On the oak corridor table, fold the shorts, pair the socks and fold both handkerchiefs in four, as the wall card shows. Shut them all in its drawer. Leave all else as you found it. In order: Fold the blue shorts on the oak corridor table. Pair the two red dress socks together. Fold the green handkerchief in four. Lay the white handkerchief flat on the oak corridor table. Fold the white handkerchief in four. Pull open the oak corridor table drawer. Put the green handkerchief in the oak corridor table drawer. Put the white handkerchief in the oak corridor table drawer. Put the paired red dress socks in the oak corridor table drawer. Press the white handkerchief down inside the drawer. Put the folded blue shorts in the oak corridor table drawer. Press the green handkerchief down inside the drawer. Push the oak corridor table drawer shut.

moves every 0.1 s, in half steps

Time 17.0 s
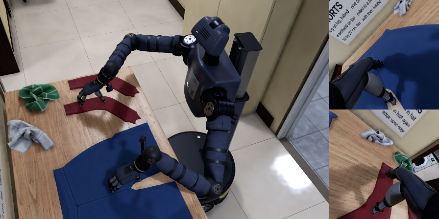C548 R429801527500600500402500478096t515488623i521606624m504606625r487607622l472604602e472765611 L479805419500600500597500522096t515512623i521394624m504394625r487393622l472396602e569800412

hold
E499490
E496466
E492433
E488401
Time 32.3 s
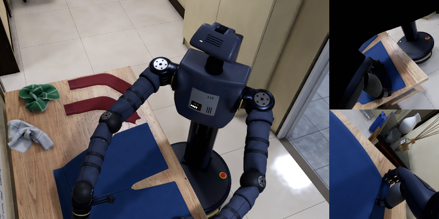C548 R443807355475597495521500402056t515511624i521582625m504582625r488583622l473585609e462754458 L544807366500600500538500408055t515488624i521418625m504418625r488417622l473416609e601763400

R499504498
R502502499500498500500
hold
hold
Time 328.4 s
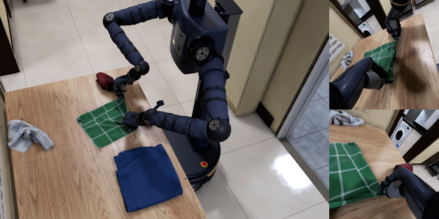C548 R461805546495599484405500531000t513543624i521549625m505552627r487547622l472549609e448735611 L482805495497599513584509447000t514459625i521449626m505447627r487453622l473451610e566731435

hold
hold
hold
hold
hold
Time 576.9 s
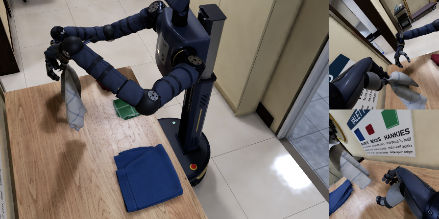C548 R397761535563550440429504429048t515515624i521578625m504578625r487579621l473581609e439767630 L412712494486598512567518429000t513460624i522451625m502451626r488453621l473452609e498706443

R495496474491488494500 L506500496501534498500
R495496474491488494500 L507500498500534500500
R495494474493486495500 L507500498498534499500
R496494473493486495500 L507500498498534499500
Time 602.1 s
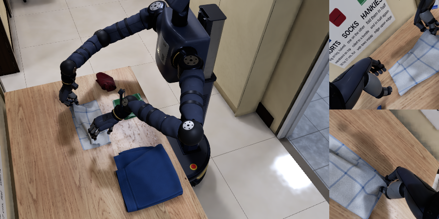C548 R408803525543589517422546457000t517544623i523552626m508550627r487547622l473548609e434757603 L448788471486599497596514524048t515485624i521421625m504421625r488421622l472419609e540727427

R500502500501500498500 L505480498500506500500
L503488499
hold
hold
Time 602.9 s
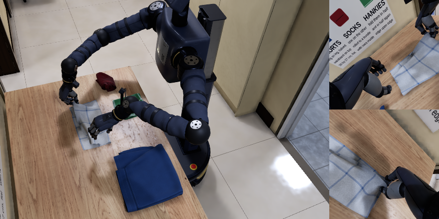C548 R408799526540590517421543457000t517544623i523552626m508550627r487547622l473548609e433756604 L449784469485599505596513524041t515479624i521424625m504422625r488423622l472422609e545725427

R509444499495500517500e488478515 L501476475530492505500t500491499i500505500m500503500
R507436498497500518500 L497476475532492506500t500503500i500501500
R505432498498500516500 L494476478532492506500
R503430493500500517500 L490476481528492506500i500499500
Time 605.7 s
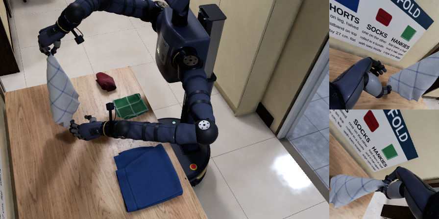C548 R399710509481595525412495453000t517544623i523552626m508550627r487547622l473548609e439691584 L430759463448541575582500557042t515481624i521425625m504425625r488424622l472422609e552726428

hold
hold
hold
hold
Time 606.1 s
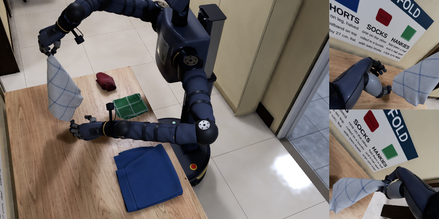C548 R399710509481595525412495453000t517544623i523552626m508550627r487547622l473548609e439691585 L430759463448541575582500557042t515481624i521425625m504425625r488424622l472422609e552726428

hold
hold
hold
hold
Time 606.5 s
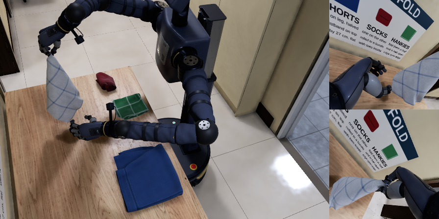C548 R399710509481595525412495453000t517544623i523552626m508550627r487547622l473548609e439691585 L430759463448541575582500557042t515481624i521425625m504425625r488424622l472422609e552726428

hold
hold
hold
hold
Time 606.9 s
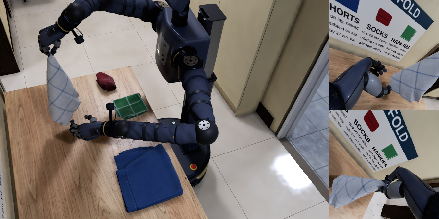C548 R399710509481595525412495453000t517544623i523552626m508550627r487547622l473548609e439691585 L430759463448541575582500557042t515481624i521425625m504425625r488424622l472422609e552726428

hold
hold
hold
hold
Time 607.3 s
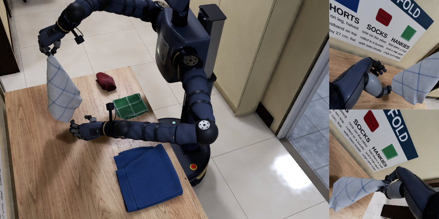C548 R399710509481595525412495453000t517544623i523552626m508550627r487547622l473548609e439691585 L430759463448541575582500557042t515481624i521425625m504425625r488424622l472422609e552726428

hold
hold
hold
hold
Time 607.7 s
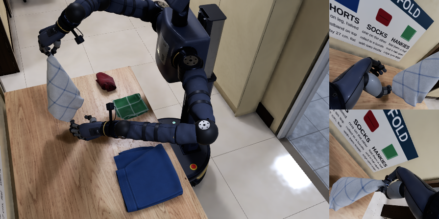C548 R399710509481595525412495453000t517544623i523552626m508550627r487547622l473548609e439691585 L430759463448541575582500557042t515481624i521425625m504425625r488424622l472422609e552726428

hold
hold
hold
hold
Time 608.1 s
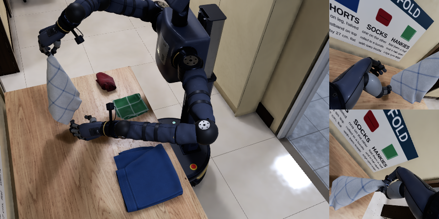C548 R399710509481595525412495453000t517544623i523552626m508550627r487547622l473548609e439691585 L430759463448541575582500557042t515481624i521425625m504425625r488424622l472422609e552726428

hold
hold
hold
hold
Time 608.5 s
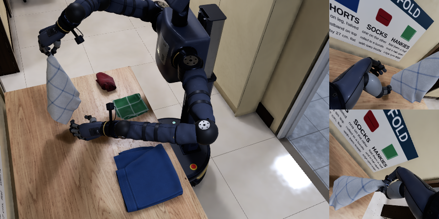C548 R399710509481595525412495453000t517544623i523552626m508550627r487547622l473548609e439691585 L430759463448541575582500557042t515481624i521425625m504425625r488424622l472422609e552726428

hold
hold
hold
hold
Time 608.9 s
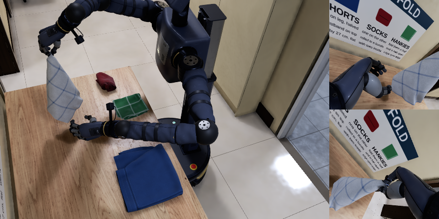C548 R399710509481595525412495453000t517544623i523552626m508550627r487547622l473548609e439691585 L430759463448541575582500557042t515481624i521425625m504425625r488424622l472422609e552726428

hold
hold
hold
hold
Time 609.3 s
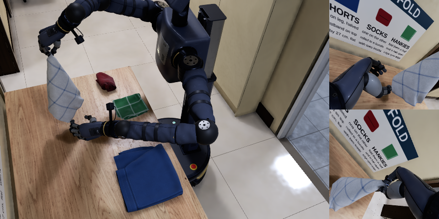C548 R399710509481595525412495453000t517544623i523552626m508550627r487547622l473548609e439691585 L430759463448541575582500557042t515481624i521425625m504425625r488424622l472422609e552726428

hold
hold
hold
hold
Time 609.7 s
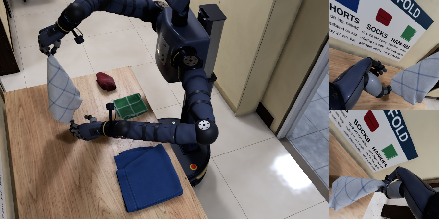C548 R399710509481595525412495453000t517544623i523552626m508550627r487547622l473548609e439691585 L430759463448541575582500557042t515481624i521425625m504425625r488424622l472422609e552726428

hold
hold
hold
hold
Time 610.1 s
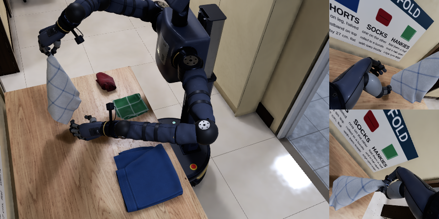C548 R399710509481595525412495453000t517544623i523552626m508550627r487547622l473548609e439691585 L430759463448541575582500557042t515481624i521425625m504425625r488424622l472422609e552726428

hold
hold
hold
hold
hold
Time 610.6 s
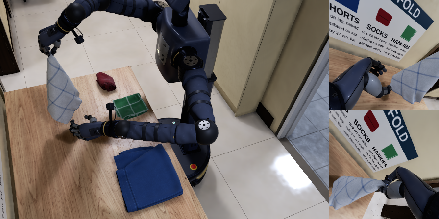C548 R399710509481595525412495453000t517544623i523552626m508550627r487547622l473548609e439691585 L430759463448541575582500557042t515481624i521425625m504425625r488424622l472422609e552726428

hold
hold
hold
hold
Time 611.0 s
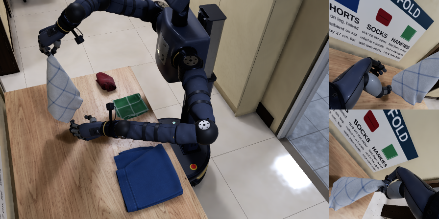C548 R399710509481595525412495453000t517544623i523552626m508550627r487547622l473548609e439691585 L430759463448541575582500557042t515481624i521425625m504425625r488424622l472422609e552726428

hold
hold
hold
hold
R499500504497506501500
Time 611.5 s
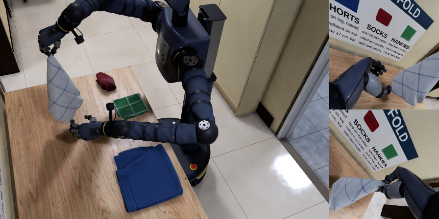C548 R399710509481595525412495453000t517544623i523552626m508550627r487547622l473548609e439691585 L430759463448541575582500557042t515481624i521425625m504425625r488424622l472422609e552726428

R498500506497516503500e507488498
R497502507496524505500e512480496
R496502509494528504500e514478497
R496502509493530506500e515480495
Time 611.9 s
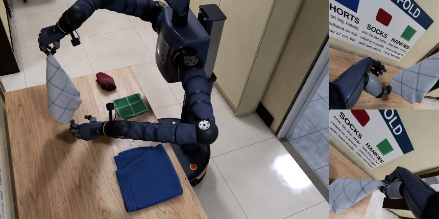C548 R398710511482595524405490470000t517544623i523552626m508550627r487547622l473548609e441687584 L430759463448541575582500557042t515481624i521425625m504425625r488424622l472422609e552726428

R496502511493530506500e513486490
R496502511493530506500
R496504511495530507500
R496504509495530507500
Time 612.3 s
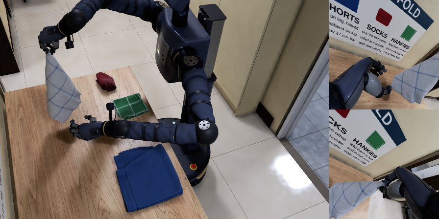C548 R397711513483596524402485492000t517544623i523552626m508550626r487547622l473548609e443686582 L430759463448541575582500557042t515481624i521425625m504425625r488424622l472422609e552726428

R496504509493530506500
R496504511493530506500
R496504511496530505500
R494504510496530505500
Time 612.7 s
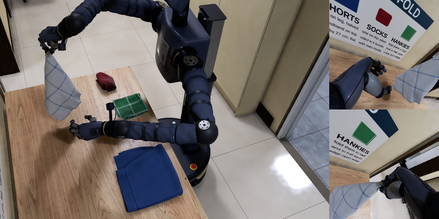C548 R396712515485596524403481514000t517544623i523552626m508550626r487547622l473548609e445687578 L430759463448541575582500557042t515481624i521425625m504425625r488424622l472422609e552726428

R496502511493530506500
R496502509493530506500
R496502511495530507500
R496504511495530507500
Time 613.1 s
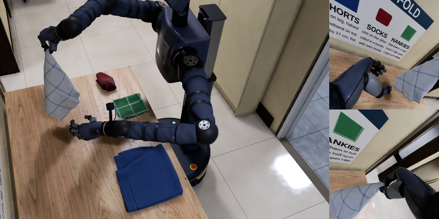C548 R395713517485596523410478536000t517544623i523552626m508549626r487547622l473548609e447688574 L430759463448541575582500557042t515481624i521425625m504425625r488424622l472422609e552726428

R496504511495530507500
R496504509495528507500
R497502507494524504500e516498481
R500502506497518503500e514494486
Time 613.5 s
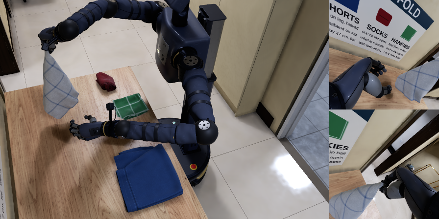C548 R394713519486597521419476554000t517544623i523552626m508549626r487547622l473548609e450690569 L430759463448541575582500557042t515481624i521425625m504425625r488424622l472422609e552726428

R500498506497512503500
hold
R497500501500502500500
hold
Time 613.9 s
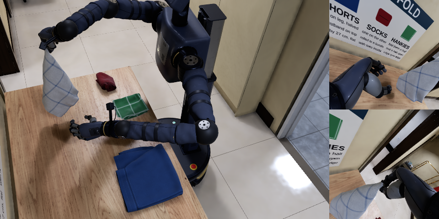C548 R394713519486597521422476557000t517544623i523552626m508549626r487547622l473548609e451689568 L430759463448541575582500557042t515481624i521425625m504425625r488424622l472422609e552725428

hold
hold
hold
hold
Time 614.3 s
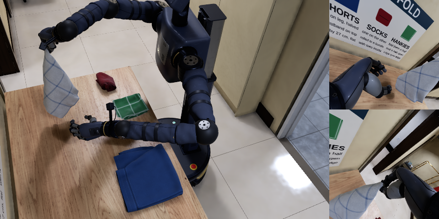C548 R394713519486597522422476557000t517544623i523552626m508549626r487547622l473548609e451690568 L430759463448541575582500557042t515481624i521425625m504425625r488424622l472422609e552725428

hold
hold
hold
hold
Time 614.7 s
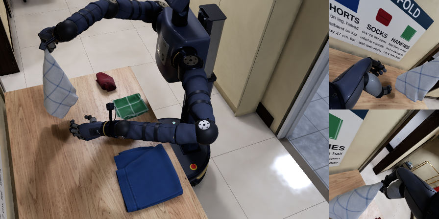C548 R394713519486597522422476557000t517544623i523552626m508549626r487547622l473548609e451690568 L430759463448541575582500557042t515481624i521425625m504425625r488424622l472422609e552725428

hold
hold
hold
hold
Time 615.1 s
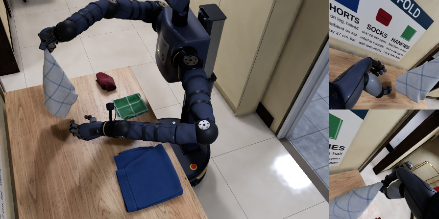C548 R394713519486597522422476557000t517544623i523552626m508549626r487547622l473548609e451690568 L430759463448541575582500557042t515481624i521425625m504425625r488424622l472422609e552725428

hold
hold
hold
hold
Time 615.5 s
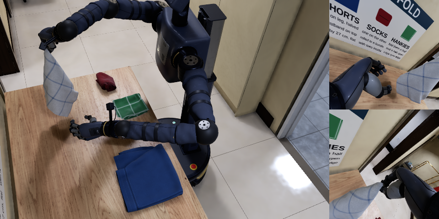C548 R394713519486597522422476557000t517544623i523552626m508549626r487547622l473548609e451690568 L430759463448541575582500557042t515481624i521425625m504425625r488424622l472422609e552725428

hold
hold
hold
hold
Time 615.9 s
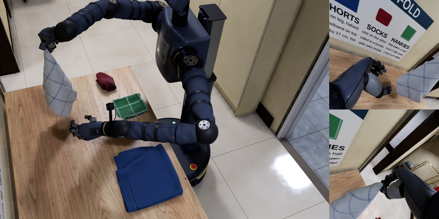C548 R394713519486597522422476557000t517544623i523552626m508549626r487547622l473548609e451690568 L430759463448541575582500557042t515481624i521425625m504425625r488424622l472422609e552725428

hold
hold
hold
hold
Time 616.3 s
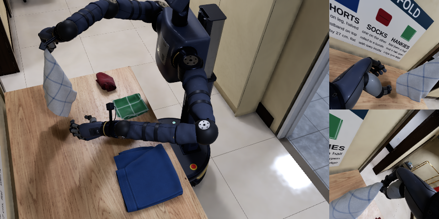C548 R394713519486597522422476557000t517544623i523552626m508549626r487547622l473548609e451690568 L430759463448541575582500557042t515481624i521425625m504425625r488424622l472422609e552725428

hold
hold
hold
hold
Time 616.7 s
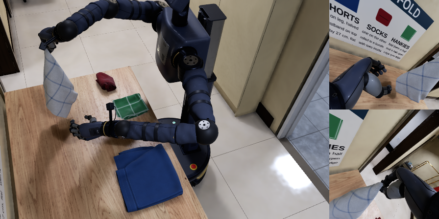C548 R394713519486597522422476557000t517544623i523552626m508549626r487547622l473548609e451690568 L430759463448541575582500557042t515481624i521425625m504425625r488424622l472422609e552725428

hold
hold
hold
hold
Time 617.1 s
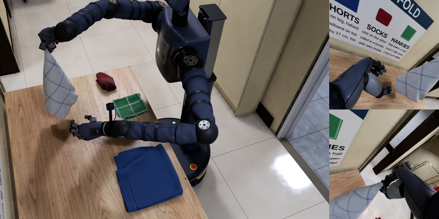C548 R394713519486597522422476557000t517544623i523552626m508549626r487547622l473548609e451690568 L430759463448541575582500557042t515481624i521425625m504425625r488424622l472422609e552725428

hold
hold
hold
hold
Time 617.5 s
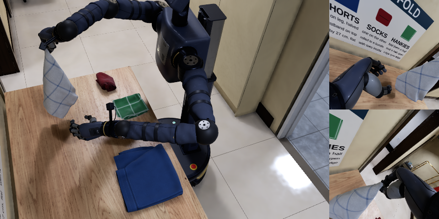C548 R394713519486597522422476557000t517544623i523552626m508549626r487547622l473548609e451690568 L430759463448541575582500557042t515481624i521425625m504425625r488424622l472422609e552725428

hold
hold
hold
hold
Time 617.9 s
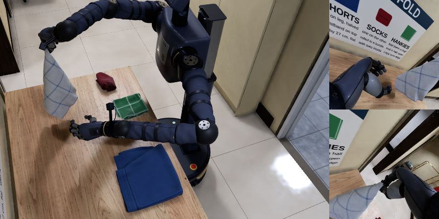C548 R394713519486597522422476557000t517544623i523552626m508549626r487547622l473548609e451690568 L430759463448541575582500557042t515481624i521425625m504425625r488424622l472422609e552725428

hold
hold
hold
hold
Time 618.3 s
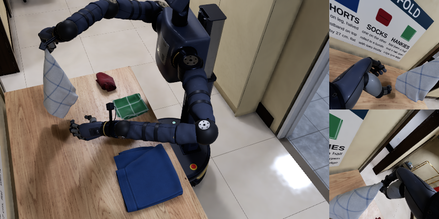C548 R394713519486597522422476557000t517544623i523552626m508549626r487547622l473548609e451690568 L430759463448541575582500557042t515481624i521425625m504425625r488424622l472422609e552725428

hold
hold
hold
hold
